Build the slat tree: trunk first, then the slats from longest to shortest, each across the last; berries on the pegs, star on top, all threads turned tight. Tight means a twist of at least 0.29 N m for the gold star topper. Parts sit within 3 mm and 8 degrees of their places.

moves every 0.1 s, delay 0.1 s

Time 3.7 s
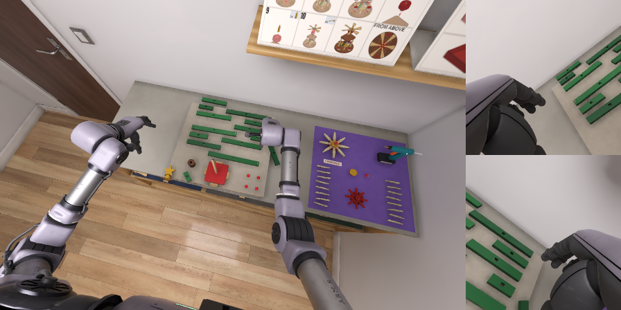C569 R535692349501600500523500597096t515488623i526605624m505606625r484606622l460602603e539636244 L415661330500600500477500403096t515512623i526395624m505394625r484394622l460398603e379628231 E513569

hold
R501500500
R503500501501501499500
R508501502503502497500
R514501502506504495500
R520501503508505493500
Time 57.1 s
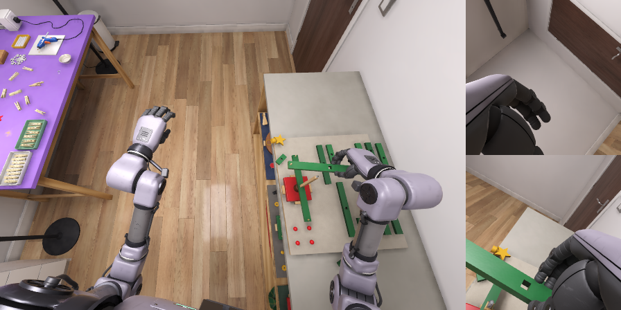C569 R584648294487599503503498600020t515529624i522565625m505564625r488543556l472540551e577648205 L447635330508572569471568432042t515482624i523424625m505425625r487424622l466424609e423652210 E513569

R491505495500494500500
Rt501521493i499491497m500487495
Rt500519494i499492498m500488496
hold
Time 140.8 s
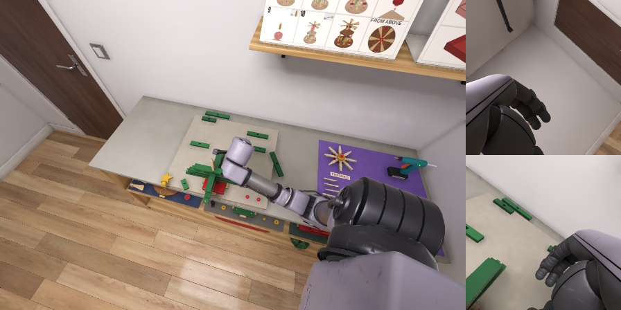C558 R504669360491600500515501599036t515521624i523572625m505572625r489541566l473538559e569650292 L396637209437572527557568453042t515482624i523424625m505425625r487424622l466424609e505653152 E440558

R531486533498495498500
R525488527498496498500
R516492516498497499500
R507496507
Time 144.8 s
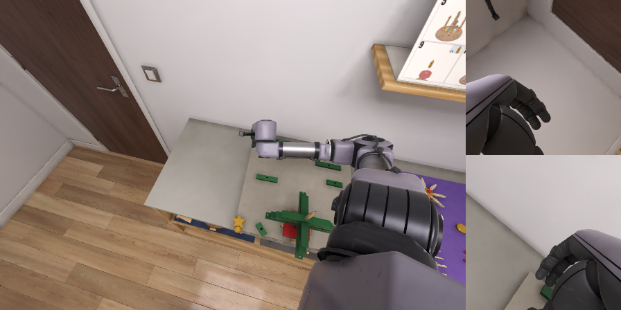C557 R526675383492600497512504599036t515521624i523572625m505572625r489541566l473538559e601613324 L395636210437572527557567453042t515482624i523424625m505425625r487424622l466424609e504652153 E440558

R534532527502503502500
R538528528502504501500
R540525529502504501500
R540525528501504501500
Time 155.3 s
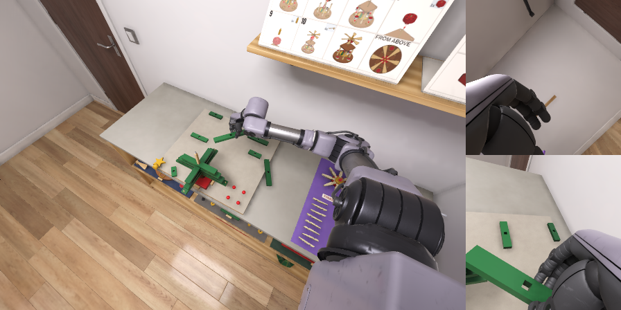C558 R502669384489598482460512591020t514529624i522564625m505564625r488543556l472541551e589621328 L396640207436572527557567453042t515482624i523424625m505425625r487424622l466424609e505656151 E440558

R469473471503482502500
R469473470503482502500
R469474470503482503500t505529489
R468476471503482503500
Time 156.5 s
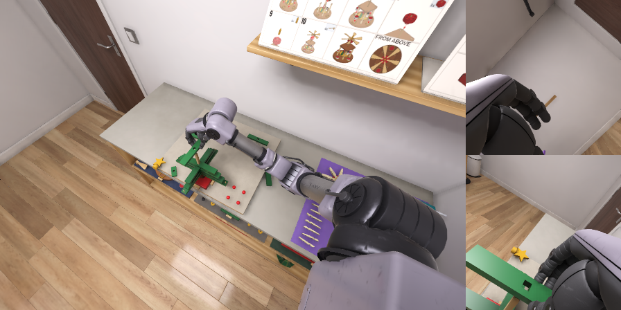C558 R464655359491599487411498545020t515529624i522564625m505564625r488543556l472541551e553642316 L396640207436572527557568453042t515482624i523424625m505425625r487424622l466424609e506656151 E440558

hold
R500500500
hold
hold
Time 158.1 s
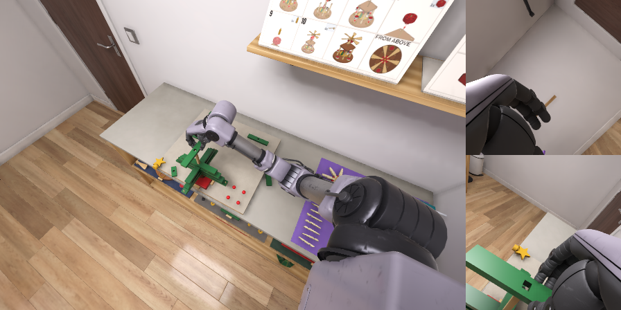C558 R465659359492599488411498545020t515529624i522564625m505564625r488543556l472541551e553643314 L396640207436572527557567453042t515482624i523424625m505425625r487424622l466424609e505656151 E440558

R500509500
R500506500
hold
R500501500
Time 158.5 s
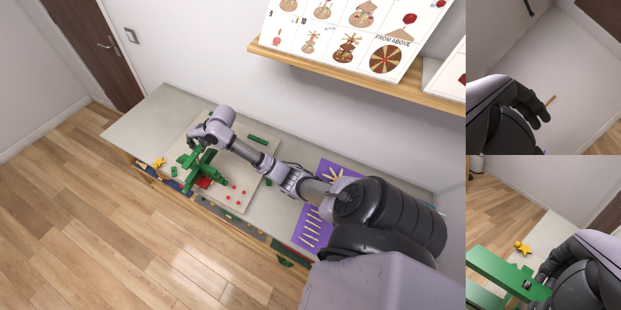C558 R465663359493599488411499545020t515529624i522564625m505563625r488543556l472541551e553645312 L396640207436572527557568453042t515482624i523424625m505425625r487424622l466424609e505656151 E440558

hold
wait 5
R499499499
hold
R500500500
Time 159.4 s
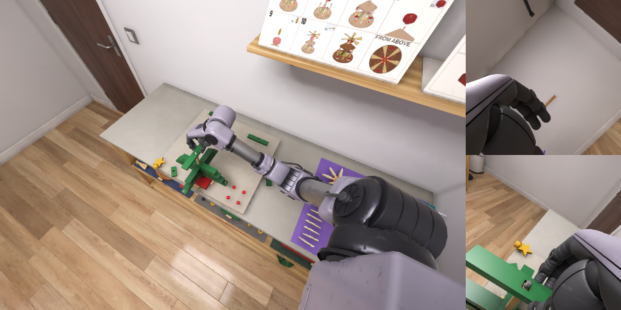C558 R464663359493599488411499545020t515529624i522564625m505563625r488543556l472541551e553645312 L396640207436572527557567453042t515482624i523424625m505425625r487424622l466424609e505656151 E440558

hold
R500503500
R500509500
R500520500
R500533500
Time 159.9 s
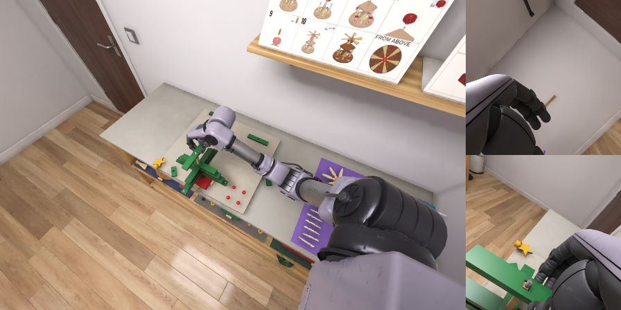C558 R464664359493599488411499545020t515529624i522564625m505563625r488543556l472541551e553645311 L396640207436572527557568453042t515482624i523424625m505425625r487424622l466424609e505656151 E440558

R500537500500500501500
R500533500
R501523500
R500513500
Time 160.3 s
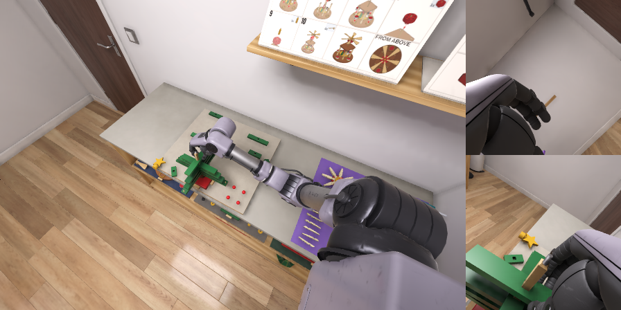C558 R464678359492599488410499545020t515529624i522564625m505563625r488543556l472541551e553648307 L396640207436572527557567453042t515482624i523424625m505425625r487424622l466424609e505656151 E440558

R500506500
hold
hold
Rt503523492i499488496m500489495
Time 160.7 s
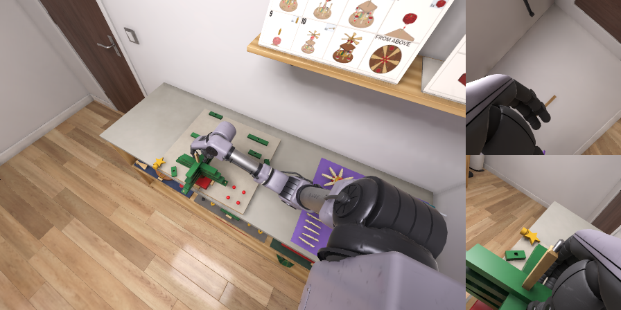C558 R464682359492599488411498545020t515529624i522564625m505563625r488543556l472541551e553648305 L396640207436572527557568453042t515482624i523424625m505425625r487424622l466424609e505656151 E440558

Rt501508498i500496499m500496499
Rt500499500i500501500m500501500
hold
Ri500501500m500501500
Rt500500499i500501500m500501500
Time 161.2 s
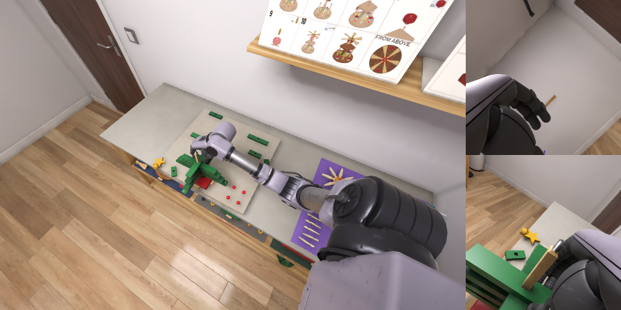C558 R464682359492599488411498545024t515526624i522565625m505565625r488543556l472541551e553648305 L396640207436572527557568453042t515482624i523424625m505425625r487424622l466424609e506656151 E440558

Rt500498500i500503500m500503500
Rt500494500i501506500m500507500r500499503l500499502
Rm500505500r500499505l501498505
Rt500497500i500503500r500499505l501497506
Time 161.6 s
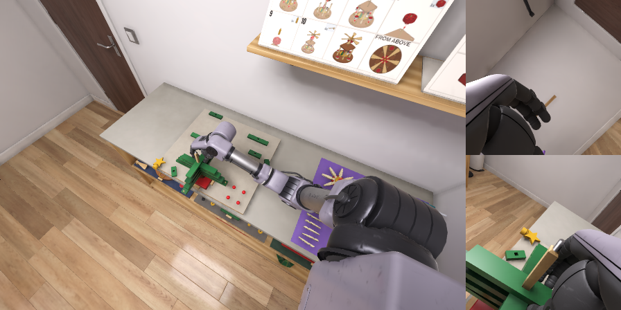C558 R465682359492599488411498545030t515524624i522569625m505569625r488543557l472540551e553648305 L396640207436572527557567453042t515482624i523424625m505425625r487424622l466424609e505656151 E440558

R500499500r500499505l500498505
R501495502t500501500r500499505l500500504
R503489505t500502500i500499500m500499500r500499504
R508484510500502500500t500504500l500500501
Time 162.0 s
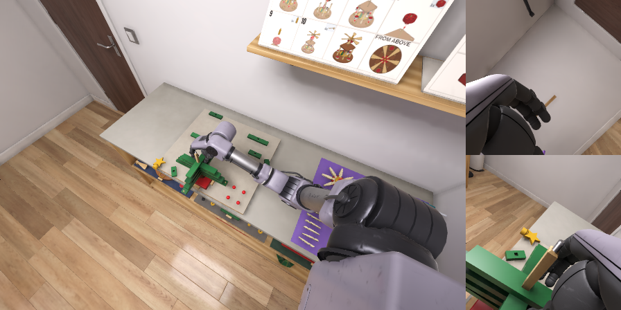C558 R465681359492599488411498545036t515521624i523572625m505571625r489541564l473537558e554648306 L396640207436572527557567453042t515482624i523424625m505425625r487424622l466424609e505656151 E440558

R514482513499506500500t501510498i500495499m500496499r500500499l500500499
R521485509499511501500t500501500i500499500m500499500r500500501l500499500
R525490502498516502500t500497501l500500501
R526493497498518502500l500500501
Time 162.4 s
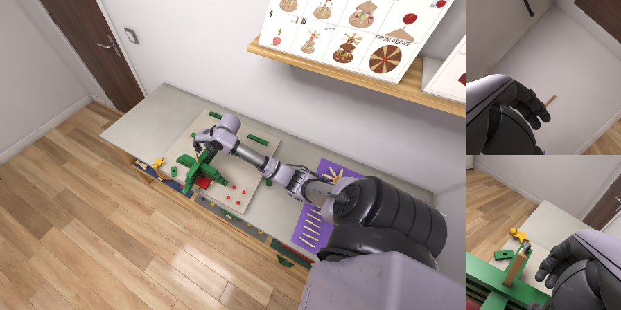C558 R470675363491599488415498552026t516528623i522569625m505569624r489540565l473538559e560645311 L396640207436572527557568453042t515482624i523424625m505425625r487424622l466424609e505656151 E440558

R526493496498518502500
R525492497498519502500
R526493497497519502500
R526493497497518502500
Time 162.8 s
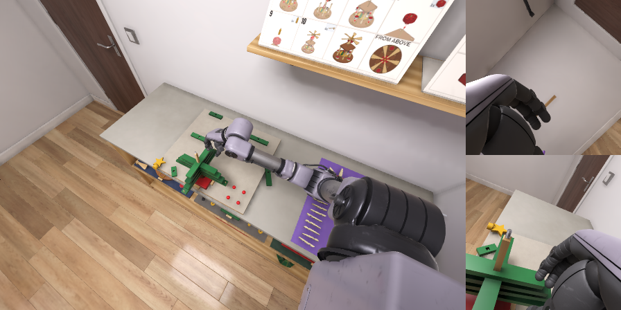C558 R481671362484598489432498573032t515523625i523570625m505570625r489540566l473538560e575643310 L396640207437572527557567453042t515482624i523424625m505425625r487424622l466424609e505656151 E440558

R526493497498519502500
R525493496498519502500
R526493496498519502500
R526492497498519502500
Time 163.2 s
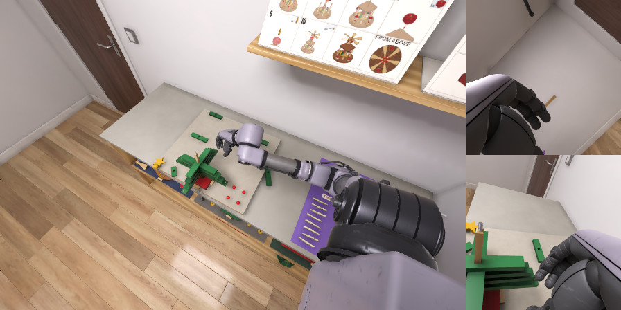C558 R492668361478597491455498589032t515523625i523570625m505570625r489540566l473538560e588637311 L396640207437572527557567453042t515482624i523424625m505425625r487424622l466424609e505656151 E440558

R525493497497519502500
R525493497497519502500
R526494497498518502500
R524499497498518502500
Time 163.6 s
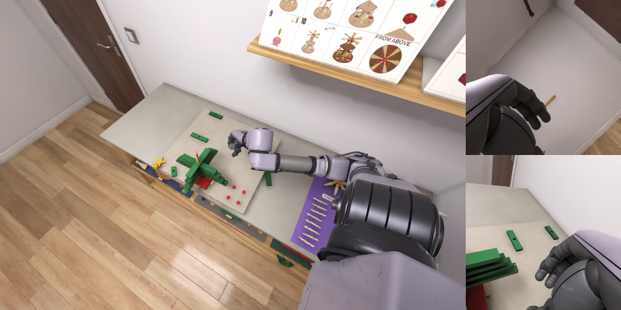C558 R502665359473596494481501598032t515523625i523570625m505570625r489540566l473538560e600626316 L396640207437572527557567453042t515482624i523424625m505425625r487424622l466424609e505656151 E440558

R522505497497519502500
R519513496497519502500
R519517497498519502500
R518520497498519502500
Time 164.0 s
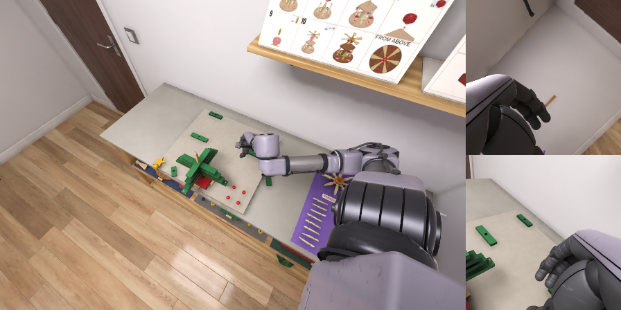C558 R512667358469595499508504600032t515523625i523570625m505570625r489540566l473538560e606621316 L396640207436572527557568453042t515482624i523424625m505425625r487424622l466424609e505656151 E440558

R518520498498519501500
R518520497497519501500
R518520497498519502500
R518520498498518502500
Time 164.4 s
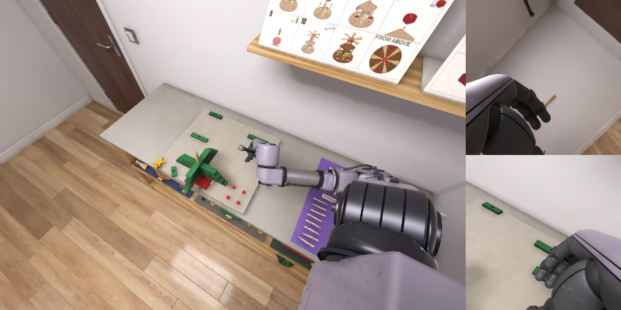C558 R519675357467594505536508593032t515523625i523570625m505570625r489540566l473538560e604632304 L396640207436572527557567453042t515482624i523424625m505425625r487424622l466424609e506656151 E440558

R518520497498518502500
R518520497498519502500
R518520497498519502500
R517520497498519502500
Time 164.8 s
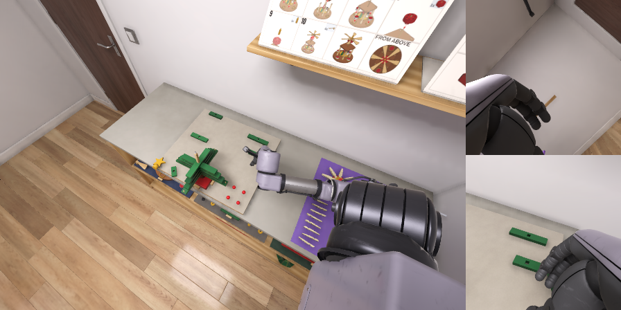C558 R527683356466593511559512580032t515523625i523570625m505570625r489540566l473538560e603637296 L396640207436572527557567453042t515482624i523424625m505425625r487424622l466424609e505656151 E440558

R518520497498519501500
R517520497497519501500
R518520498497519502500
R517519498498519502500
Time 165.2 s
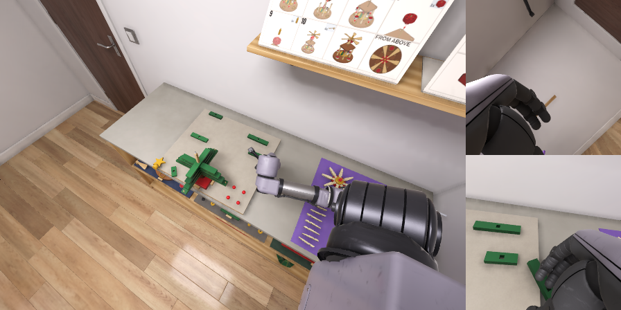C558 R535692355468593517579516560032t515523625i523570625m505570625r489540566l473538560e602640291 L396640207436572527557567453042t515482624i523424625m505425625r487424622l466424609e505656151 E440558

R518519497498519502500
R517519497498518502500
R517519498498518502500
R517520498498519502500
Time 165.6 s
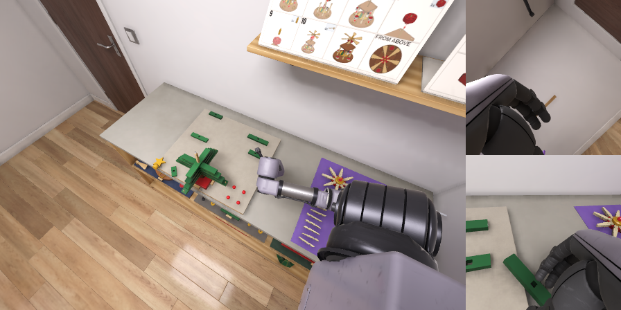C558 R542700355470593523591520536032t515523625i523570625m505570625r489540566l473538560e601641290 L396640207436572527557567453042t515482624i523424625m505425625r487424622l466424609e505656151 E440558

R516519497498518501500
R514515498498515501500
R509510498498510501500
R505505500499505500500
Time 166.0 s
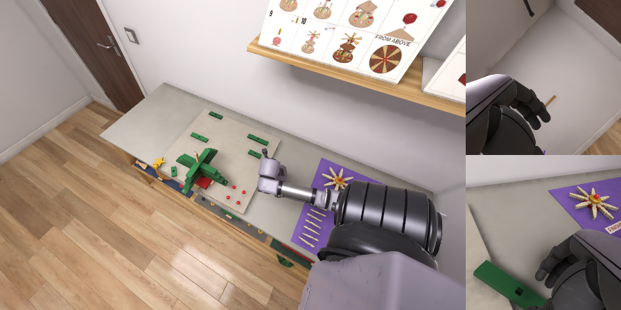C558 R549708354474593528597523511032t515523625i523570625m505570625r489540566l473538560e600641290 L396640207436572527557567453042t515482624i523424625m505425625r487424622l466424609e505656151 E440558

R502502500500502500500
R500500500
hold
R500500500
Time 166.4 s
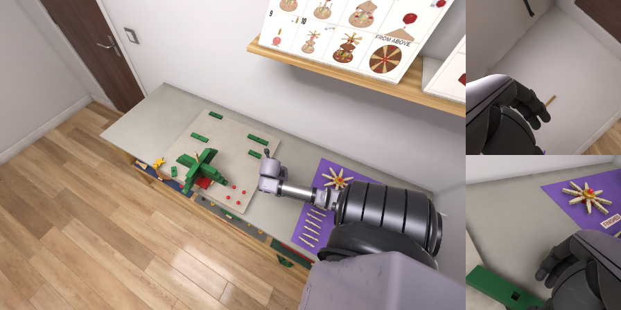C558 R550709354475593528597524506032t515523625i523570625m505570625r489540566l473538560e600641291 L396640207436572527557567453042t515482624i523424625m505425625r487424622l466424609e505656151 E440558

R499505501499500500500
R498510502
R497516503
R496519503
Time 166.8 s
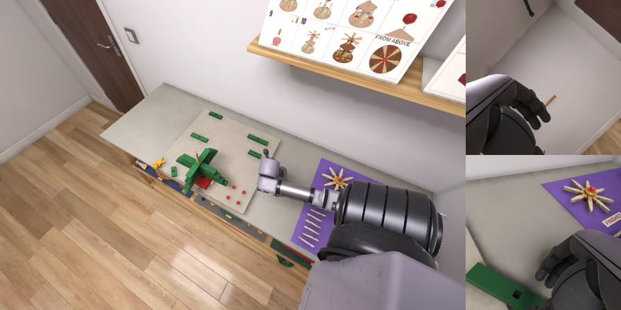C558 R550712354475593528597524506032t515523625i523570625m505570625r489540566l473538560e599642290 L396640207436572527557568453042t515482624i523424625m505425625r487424622l466424609e505656151 E440558

R496518503
R496514503
R498509502
R498505501
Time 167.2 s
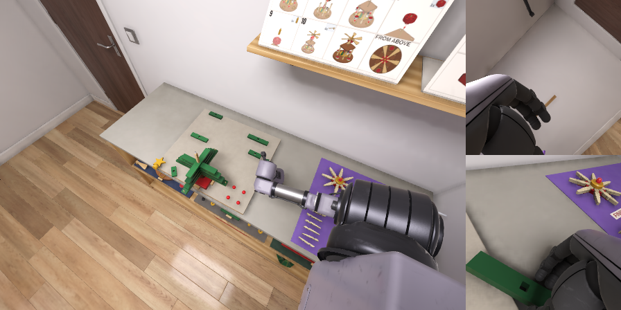C558 R548719355475593528597524506032t515523625i523570625m505570625r489540566l473538560e593646288 L396640207436572527557568453042t515482624i523424625m505425625r487424622l466424609e506656151 E440558

R499502500
R500501500499500500500
hold
Rt500503500i500499500m500499500
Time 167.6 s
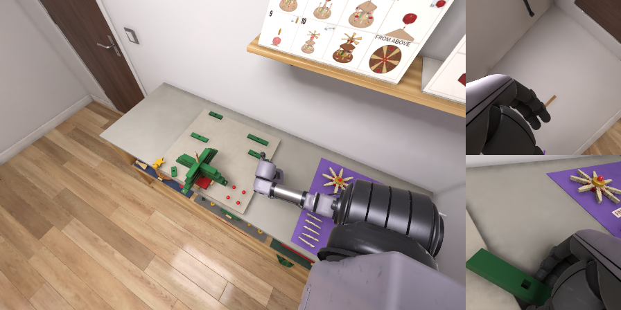C558 R548720356475593527597524506032t515524625i523570625m505570625r489540566l473538560e592647288 L396640207436572527557568453042t515482624i523424625m505425625r487424622l466424609e505656151 E440558

Rt500506500i500496500m500496500
hold
Rt500506499i500496500m500496500
Rt500507499i500496500m500496500
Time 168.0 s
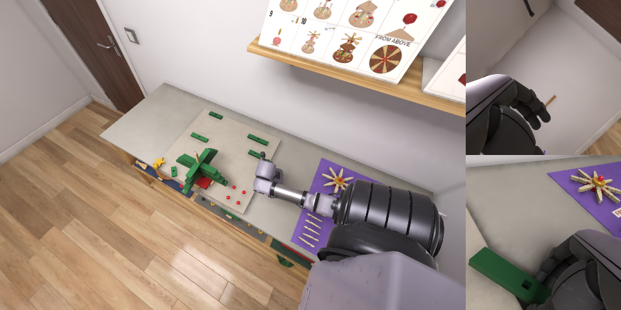C558 R548720356475593527597525506026t515525625i522567625m505566625r489540566l473538560e592646288 L396640207436572527557568453042t515482624i523424625m505425625r487424622l466424609e506656151 E440558

Ri500495500m500496500
Ri500498499m500499499r500500499
Rt502518495i499493498m500494497r500500497l500500498
Rt503530489i499488496m500489495
Rt504532487i499485495m500487494r500500497l500500497
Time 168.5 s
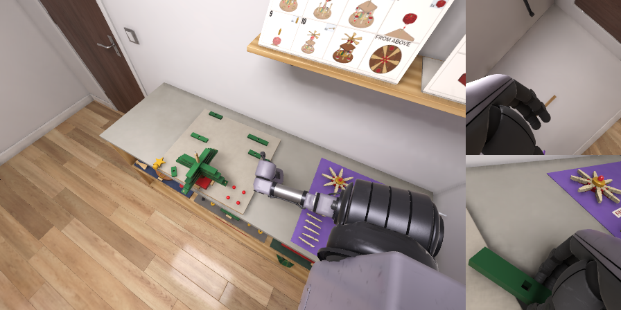C558 R548720356475593527597524506022t515527625i522565625m505564625r489540565l473538559e592646288 L396640207436572527557568453042t515482624i523424625m505425625r487424622l466424609e505656151 E440558

R501500500i499484494m500486494r500500497
R501497499i499484495r500500497l500500498
R501493499r500500497l500500498
R502485499r500501497l500500498
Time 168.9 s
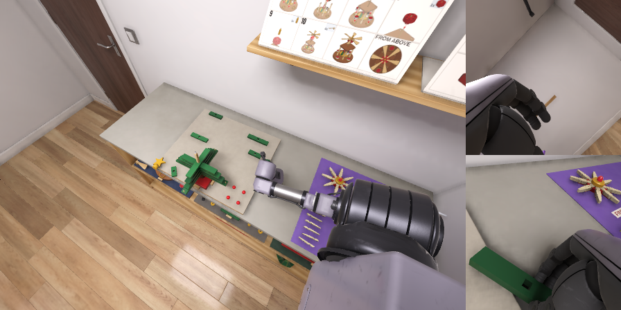C558 R548719355475593527597524506020t515529624i522565625m505564625r489540561l473538556e592646288 L396640207436572527557568453042t515482624i523424625m505425625r487424622l466424609e505656151 E440558

R503479499
R504481498i499483494m500485494r500501497l500501498
R503487498
R501494499
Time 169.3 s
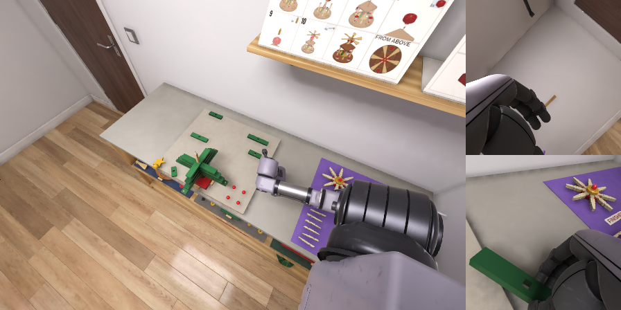C558 R549712355475593527597524506020t515530624i522565625m505564625r488542558l473538554e597643291 L396640207436572527557568453042t515482624i523424625m505425625r487424622l466424609e505656151 E440558

R500498500r500501499l500501498
hold
hold
R491492500501496499500
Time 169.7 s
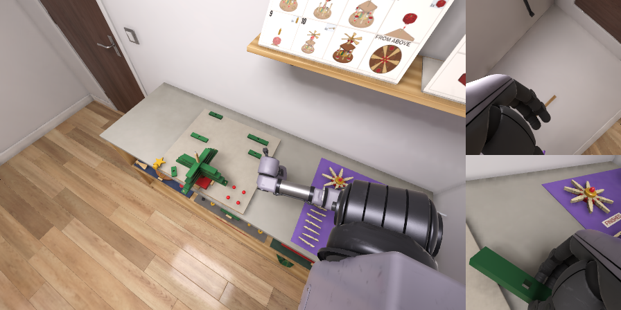C558 R549711354475593527597524506020t515530624i522565625m505564625r488543556l472539551e599642291 L396640207436572527557567453042t515482624i523424625m505425625r487424622l466424609e505656151 E440558

R480483500501492498500
R467474499500488497500
R461468500500486495500
R456464500501484495500
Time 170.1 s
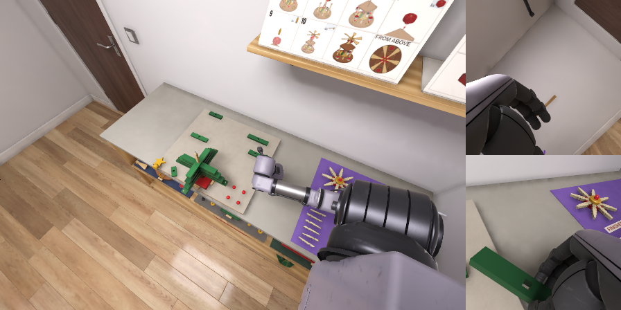C558 R542704354475594525596521516020t515530624i522565625m505564625r488543556l472539551e594645290 L396640207436572527557567453042t515482624i523424625m505425625r487424622l466424609e505656151 E440558

R456465499501483495500
R456465499501483495500
R457465499501484495500
R456464500501484495500
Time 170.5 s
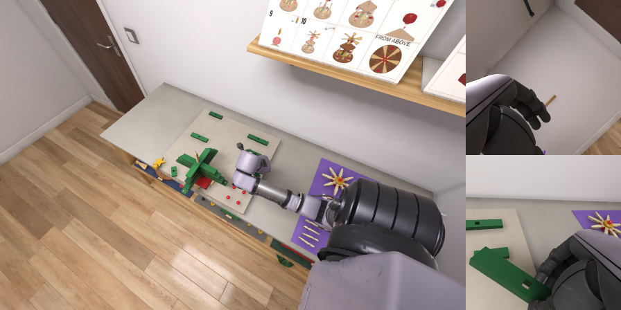C558 R524689354477595520591514539020t515530624i522565625m505564625r488543556l472539551e577653287 L396640207436572527557568453042t515482624i523424625m505425625r487424622l466424609e506656151 E440558

R456465499500484495500
R456465499500483495500
R457465499501483495500
R457465500501484495500
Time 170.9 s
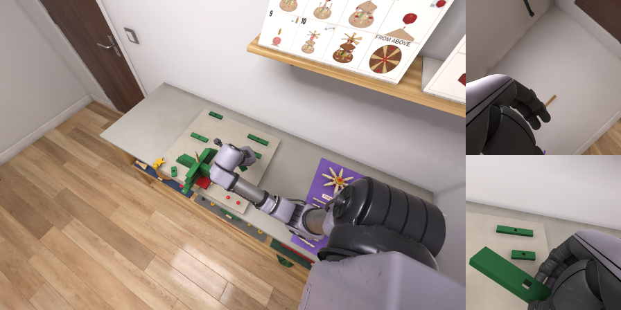C558 R505674353480597515580508559020t515530624i522565625m505564625r488543556l472539551e555656284 L396640207436572527557568453042t515482624i523424625m505425625r487424622l466424609e506656151 E440558

R456464500501483495500
R456465499501483495500
R457467499501483496500
R456475499500484496500
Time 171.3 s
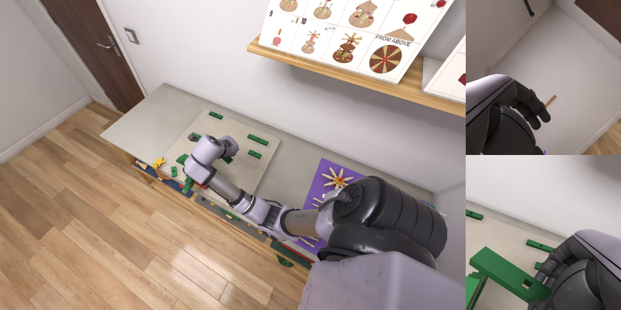C558 R488659353484598512564501577020t515530624i522565625m505564625r488543556l472539551e533653282 L396640207436572527557568453042t515482624i523424625m505425625r487424622l466424609e506656151 E440558

R457486499500485495500
R465500499501487496500
R475509499501491498500
R487509499500495500500
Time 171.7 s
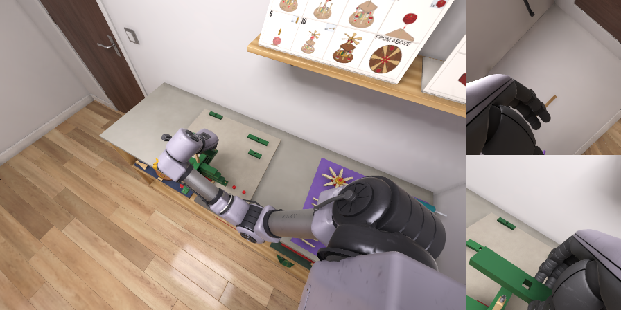C558 R470653352489599509546497589020t515530624i522565625m505564625r488543556l472539551e517648280 L396640207436572527557568453042t515482624i523424625m505425625r487424622l466424609e506656151 E440558

R496503500
hold
hold
hold
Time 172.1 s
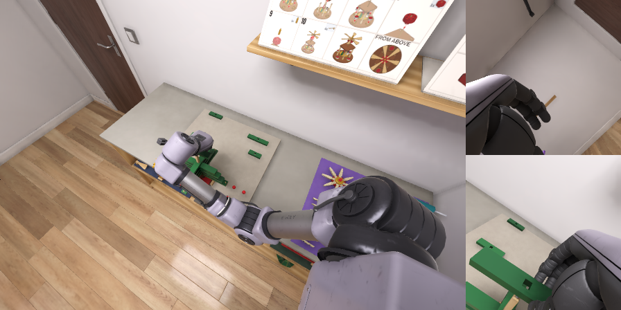C558 R467655352488599509542497591020t515530624i522565625m505564625r488543556l472539551e516648279 L396640207436572527557568453042t515482624i523424625m505425625r487424622l466424609e505656151 E440558

hold
R500503500500500499500
R499506500
R499509500500501499500
R500511499
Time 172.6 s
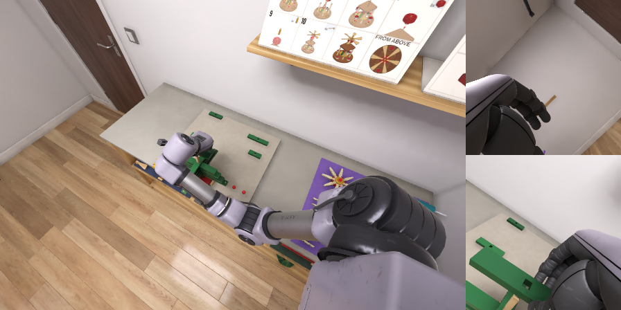C558 R467656352489599509542497591020t515530624i522565625m505564625r488543556l472539551e517648279 L396640207436572527557567453042t515482624i523424625m505425625r487424622l466424609e505656151 E440558

R500513499
R500513500
R500510500
R500506500
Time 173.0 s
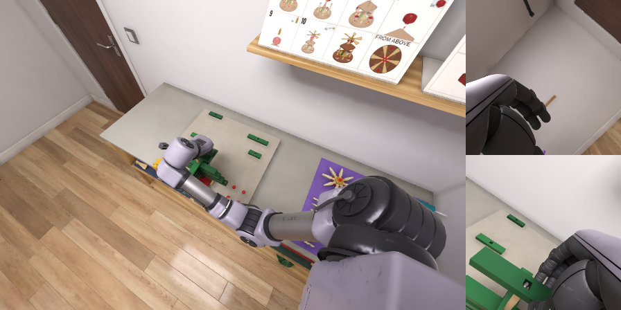C558 R467661352490599509542497591020t515530624i522565625m505564625r488543556l472539551e518649278 L396640207436572527557567453042t515482624i523424625m505425625r487424622l466424609e505656151 E440558

Rt503529489l500501500
R500501500
hold
hold
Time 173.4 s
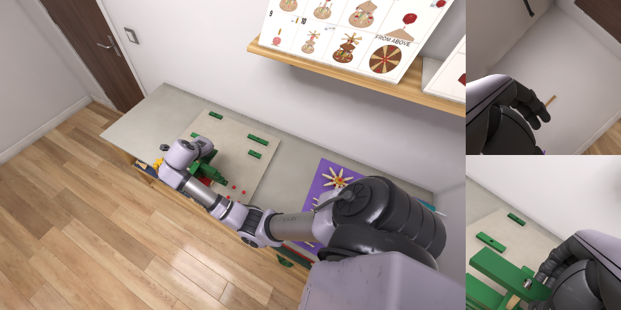C558 R467663352490599509542496590020t515529624i522565625m505564625r488543556l472540551e519649278 L396640207436572527557568453042t515482624i523424625m505425625r487424622l466424609e505656151 E440558

R500505500
R500512500
R500523500
R500530500499500500500
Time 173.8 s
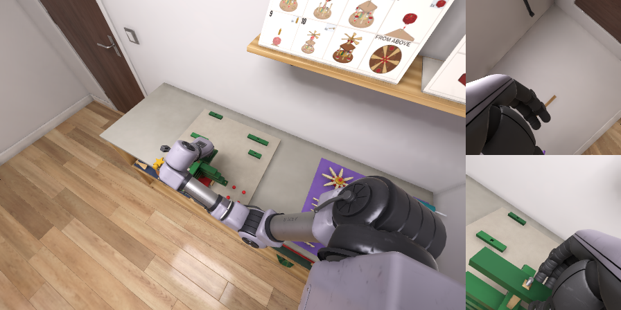C558 R467665352490599509542496591020t514529624i522565625m505564625r488543556l472540551e520650277 L396640207436572527557568453042t515482624i523424625m505425625r487424622l466424609e505656151 E440558

R500531500
R500524500500500500500
R500515500
R500508500
